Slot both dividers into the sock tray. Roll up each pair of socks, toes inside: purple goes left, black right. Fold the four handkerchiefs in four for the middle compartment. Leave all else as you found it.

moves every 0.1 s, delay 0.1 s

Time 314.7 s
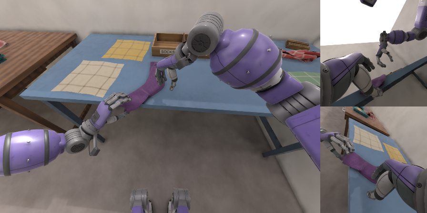C554 R504575334504600495427506568038t515521624i521574626m504575625r487573622e584551288 L465590317570535562474594476067t515494625i521412625m504412625r487412622e381549248 E500554

R473512512 L497503500
R481514509t500501500i500499500m500500501 L497503501t500505500i500495500m500495500r500495500
R488515506t501511498i500494499m500499500 L497504501t500503500i500497500m500497500r500497500
R492515505t500501500i500498500e494504501 L498504501t500506500i500495500m500495500r500495500
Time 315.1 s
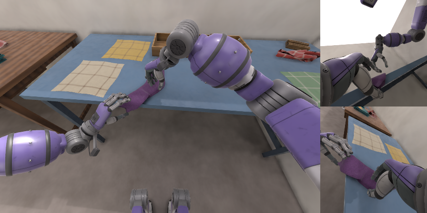C554 R494581339505600495426507567028t515527624i521569625m504572625r487570621e573553292 L463592317570535563474594477077t515499625i521407625m504407625r487406622e381550249 E500554

R493515504t500497501i500501500e496503501 L498504501t500503500i500497500m500497500
R495512503 L498503501t500504500i500496500m500496500r500496500
R497509502 L499502501
hold
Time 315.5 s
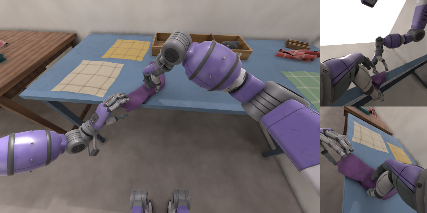C554 R492586340505600496426507567030t515524624i521569625m504570625r487570621e571554293 L462593318570535563474594477087t515504625i521402625m504402625r487402622e381550249 E500554

R500502500 L500500500
hold
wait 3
R500501500
hold
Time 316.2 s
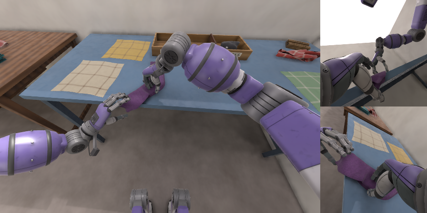C554 R491586340505600496426507567031t515524624i521570625m504570625r487570621e571555292 L462593318570535563474594477088t515505625i521402625m504402625r487402622e381550249 E500554

R500502500
hold
R501502500
hold
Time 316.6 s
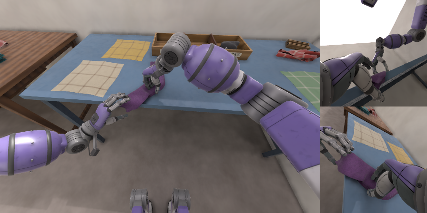C554 R491587340505600496426506567030t515524624i521569625m504570625r487570621e571555292 L462593318570535563474594477088t515505625i521402625m504402625r487402622e381550249 E500554

R501501502
R501502503
R502502504i501501501
R502501505
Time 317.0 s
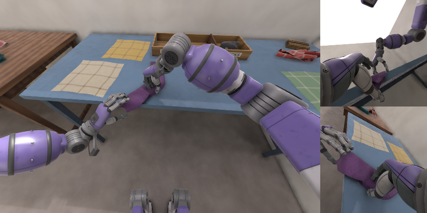C554 R492587341505600496426506567030t515524624i521569625m504570625r487570621e571555292 L462593318570535563474594477088t515505625i521402625m504402625r487402622e381550249 E500554

R503501506m500501501
R502502505
R502502505
R502502505
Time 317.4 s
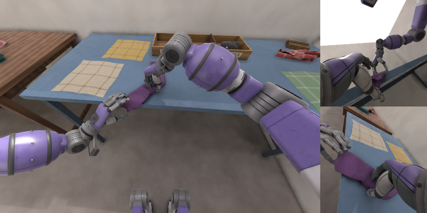C554 R493587343505600496426506567030t515524624i522569626m504570625r487570621e571555293 L462593318570535563474594477088t515505625i521402625m504402625r487402622e381550249 E500554

R502502504i499502500
hold
hold
Ri500502500
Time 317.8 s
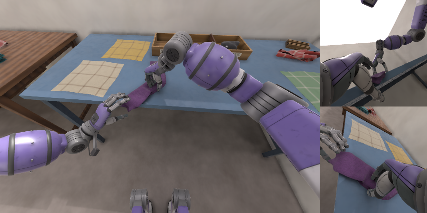C554 R493587345505600496426506567031t515524624i521570625m504570625r487570621e571555293 L462593318570535563474594477088t515505625i521402625m504402625r487402622e381550249 E500554

hold
Ri500502500
hold
hold
R500501501
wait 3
Ri500501501 L502500502t500499500i500501500
L504500504t500494501i500504501m500502500r500502500
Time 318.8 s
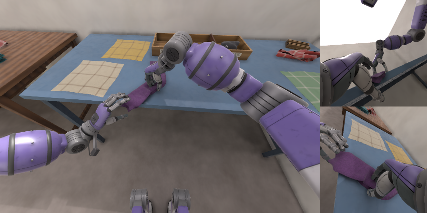C554 R493587345505600496426506567031t515524624i521570625m504570625r487570621e571554293 L462593318570535563474594477088t515505625i521402625m504402625r487402622e381551249 E500554

Rm499502501 L507499506t500499500i500501500m500501500
Rm499502500 L508498506500500499500t500494501i500504501m500502500r500503500
L509499507t500501499i500500499m500502500
Rm500501500 L509499507t500499500i500501500m500501500r500503500
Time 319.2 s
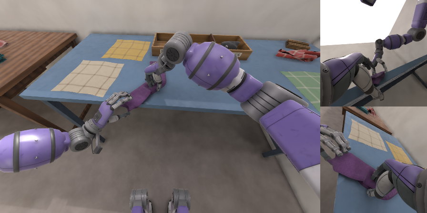C554 R493587345505600496426506567031t515524624i521570626m503570625r487570621e571554293 L466593320570534563475594477080t515500625i521405626m504404625r487404622e383552251 E500554

L508498506t500493500i500504500m500503500
L505498504t500498500i500504500m500505500r500504500
L503498502t500499499i500504500
Ri501501500 L501497500t500499499i500503500m500505500r500505500
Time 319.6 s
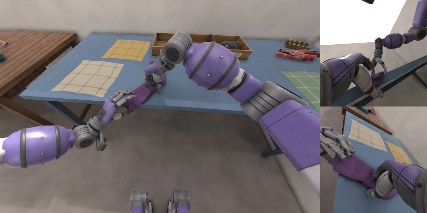C554 R493587345505600496426506567031t515524624i521570626m504571625r487570621e571554293 L469592322570534563475594477073t515497625i521409626m504408625r487408622e384553253 E500554

Rm501500501 L500497500i500504500m500504500
L499497500t500495500m500505500r500505500
Ri500501500 L499497499500501500500t500495500i500504500m500504500r500504500
L499497498t500495500i500501500m500501500r500505500
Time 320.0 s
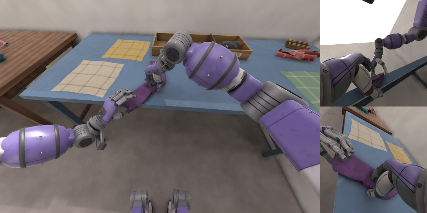C554 R493587345505600496426506567031t515524624i522570626m504570626r487570621e571554293 L469590322570534562475594477065t515494624i521413626m504414625r487413622e383552252 E500554

L499498498t500488500i500506500m500503500r500505500
Rm500501500 L499498499499500501500t500497500i500504500m500505500
L499498499t500496500i500504500r500504500
L499498498t500497500i500505500m500505500r500505500
